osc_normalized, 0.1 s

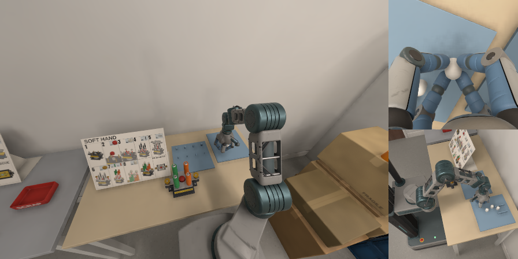R 557 -142 58, 1 0 -100, 38 92 1, 19, tips 0 -20 156, 20 0 157, 0 18 157, -17 0 157. Base. Camera 23 148 747, 73 -13 -67, -17 -99 0

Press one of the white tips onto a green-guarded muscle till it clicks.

[-0.067, 0.098, 0.088, 0.001, 0.004, -0.026, 0.95, 0.000, 0.006, -0.004, -0.016, 0.000, -0.007, 0.000, -0.016, -0.003, 0.010, 0.000, -0.008, 0.000, 0.000, 0.000]
